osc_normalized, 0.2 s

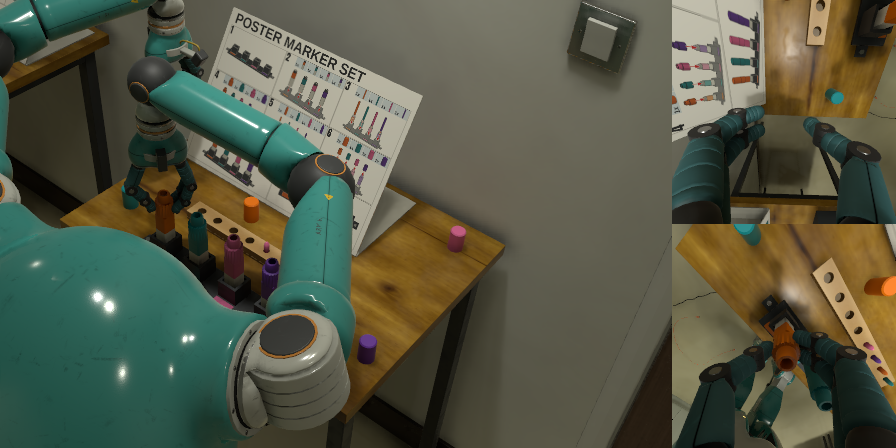R 410 191 117, 0 1 -100, 71 -70 0, 20, tips 0 -19 145, 12 18 146, -12 19 147. L 591 297 172, 1 0 -100, -98 18 -1, 43, tips 0 31 146, 12 -29 147, -12 -29 147. Base. Camera -436 -502 1069, 67 30 -67, 47 -88 7

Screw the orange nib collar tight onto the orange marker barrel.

[0.010, 0.004, -0.001, -0.001, -0.003, -0.525, 0.92, 0.000, 0.000, 0.000, 0.000, 0.000, 0.000, 0.000, 0.000, 0.000, 0.000, 0.000, 0.000, 0.000, 0.000, 0.000, 0.32, 0.000, 0.000, 0.000, 0.000, 0.000, 0.000, 0.000, 0.000, 0.000, 0.000, 0.000, 0.000]
